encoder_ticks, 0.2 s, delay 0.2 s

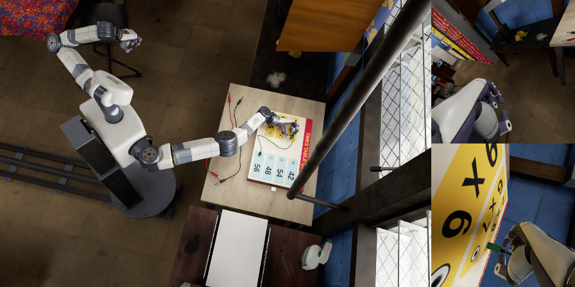R joints 90 28 -125 46 -143 59 -146, 768 -493 81, -3 -89 -45, 100 -4 -1, 7, tips 17 31 107, 18 63 108, 6 43 73, -10 41 65, -21 39 59. L joints 107 94 -65 139 93 -95 49, 349 350 292, 0 0 -100, -99 -10 0, 7, tips 17 -31 106, 18 -63 108, 6 -43 74, -10 -41 66, -22 -39 60. Torso joints 623. Base. Camera -61 -777 1682, 27 29 -92, 78 -63 3
3067,2362,624,2568,422,2716,382,7,17,31,107,18,63,108,6,43,73,-10,41,65,-21,39,59,3264,3121,1314,3626,3102,967,2611,7,17,-31,106,18,-63,108,6,-43,74,-10,-41,66,-22,-39,60,623,0,0,2048

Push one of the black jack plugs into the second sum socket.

3070,2361,625,2569,424,2719,378,7,18,31,106,18,62,108,6,44,74,-10,40,66,-21,39,59,3264,3121,1313,3626,3102,967,2610,7,17,-31,106,17,-63,108,6,-44,74,-10,-41,66,-21,-39,60,623,0,0,2048
